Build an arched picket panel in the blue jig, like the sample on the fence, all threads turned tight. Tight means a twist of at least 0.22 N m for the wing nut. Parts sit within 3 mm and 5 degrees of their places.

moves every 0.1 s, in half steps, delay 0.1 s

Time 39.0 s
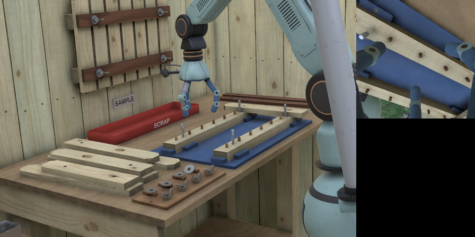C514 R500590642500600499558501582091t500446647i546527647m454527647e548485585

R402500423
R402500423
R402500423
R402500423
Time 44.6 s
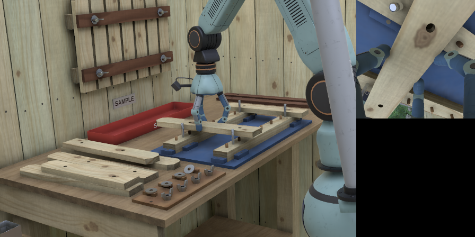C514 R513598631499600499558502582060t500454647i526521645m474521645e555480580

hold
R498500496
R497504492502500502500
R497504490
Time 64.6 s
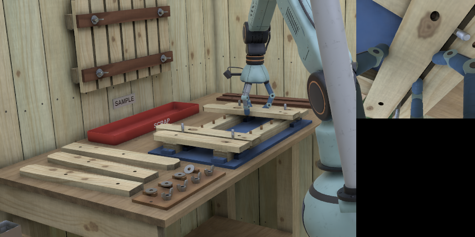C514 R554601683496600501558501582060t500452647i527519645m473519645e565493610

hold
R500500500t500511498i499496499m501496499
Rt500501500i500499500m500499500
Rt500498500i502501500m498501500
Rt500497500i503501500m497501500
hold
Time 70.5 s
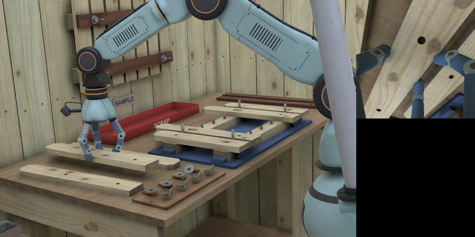C514 R440600596499600499559502581060t500454647i526521645m474521645e518505575

R564430549
R581450564i494489497m505489497
R592472571
R594488573
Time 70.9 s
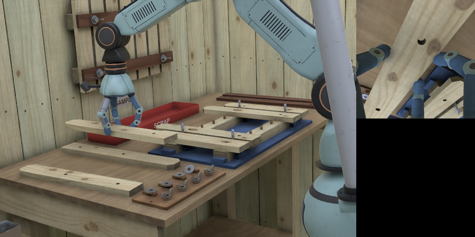C514 R456589609498600499559502581059t500453647i526521645m474521645e531494578

R596496575500498498500
R596498573
R596498573i495488497m504488497
R596500575
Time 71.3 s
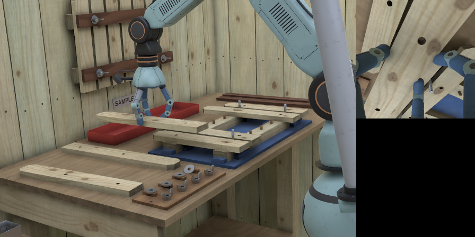C514 R477589625499600498558502581059t500453647i526521645m474521645e541488582

R596500575
R596498575i493490497m507491497
R596498573
R596500573
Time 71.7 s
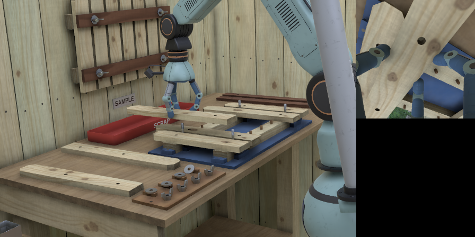C514 R498589642499600498558502581059t500453647i525521645m474521645e549485586

R596498575
R596498575
R594500573
R594500575502498500500
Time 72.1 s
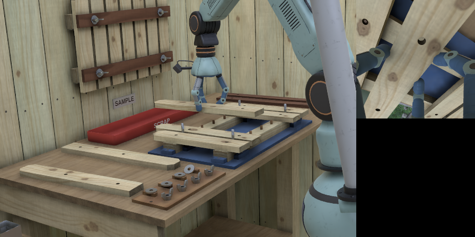C514 R520589659499600498558502581059t500454647i525521645m474521645e555486592

R590502572
R579514560
R560530546
R534538526m506489498
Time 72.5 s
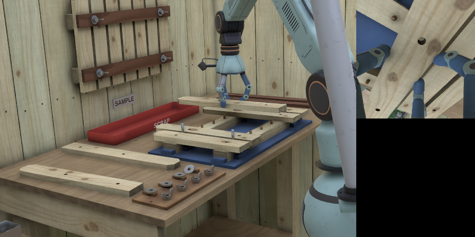C514 R537593672499600499557502582059t500454647i525521645m475521645e559489601

R513536509
R502522500
hold
hold
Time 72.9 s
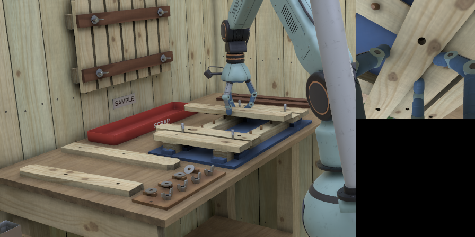C514 R538598673499600499557501582059t500454647i525521645m475521645e559490603

hold
R498500500
R498504498500500498500
R498506498
R498506500
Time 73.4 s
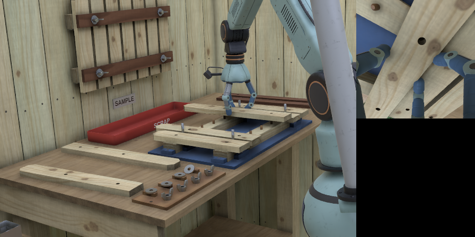C514 R538598673500600499557501582059t500454647i525521645m475521645e558491603

R500506500
R500506500
R500506500
R500506500
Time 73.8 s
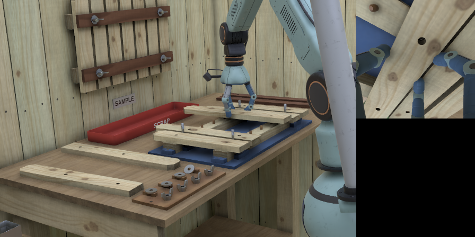C514 R538600673500600499557501582059t500454647i525521645m475521645e558491604

hold
R502502500i494489497m505488497
hold
R500500500
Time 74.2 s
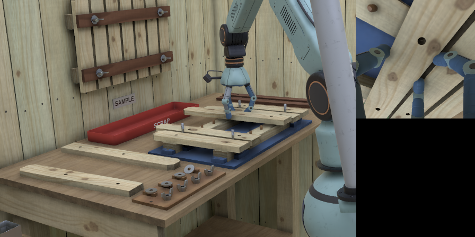C514 R538601673500600499557501582059t500453647i525521645m475521645e558491604

Ri494490497m506490497
R500500500t500517497i494493498m506493498
Rt500511499i501497500m499497500
Rt500505499i509502501m491501501
Rt500502500i512503502m488503502
Rt500503500i513503502m487503502
Rt500504500i514503502m487502501
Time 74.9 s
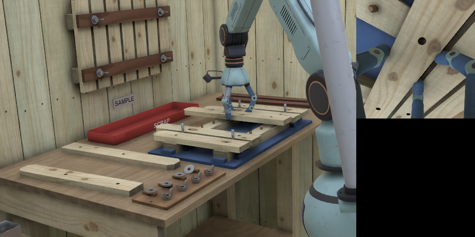C514 R538601673500600499557501582067t500453647i531522646m468522646e558491604

R502494502500500500500t500505499i513502501m488501500
R500480502t500505499i513501500m490501500
R492464497t500491500i517506499m488505500
R477450486i508504499m494504500
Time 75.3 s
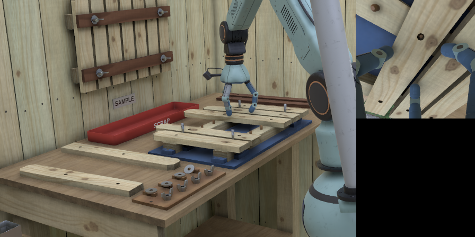C514 R537596673500600499557500582082t500456646i546524647m455524647e559490602

R458456471500484500500t500490500i502503500m498503500
R439476458500454500500t500496500i497501500
R428494453500430500500
R422500452498420500500i498500500
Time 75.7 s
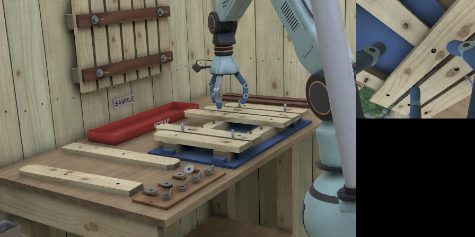C514 R525590665500600500529500596093t500446647i548527646m452527647e556487595

R424500450498418500500
R424500450498418502500
R422500450498418502500
R422500452500416500500
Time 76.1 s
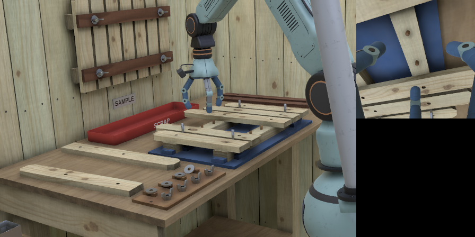C514 R508590653501600499467501594093t500446647i547527646m453527647e551487591

R424500452500418500500
R424500450498418502500
R424500452498418502500
R422500450498416500500
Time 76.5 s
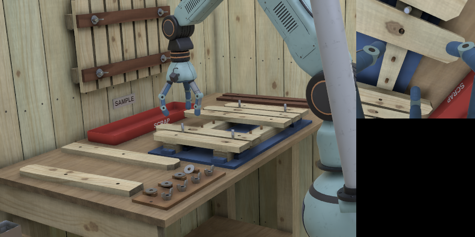C514 R491590642501600500418501557093t500446647i547527646m453527647e545488588

R422502448498416500500
R424502450498418500500
R424500450500418502500
R424500452500418502500
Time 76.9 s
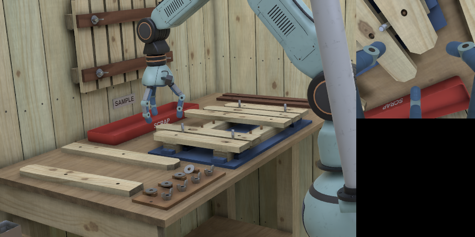C514 R475590631501600500400502497093t500446647i547527646m453527647e538492585

R422500450498416500500
R422502450498416500500
R426510451500418502500
R426520449500418502500
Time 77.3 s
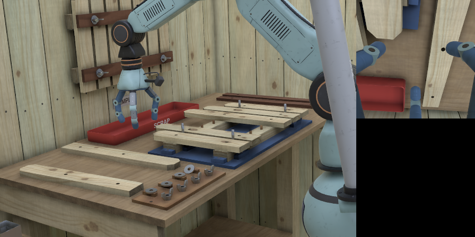C514 R458591620501600501422502437093t500446647i547527646m453527647e529498583

R435536457500438500500
R445554466500466500500
R462558475
R481548487500498502500
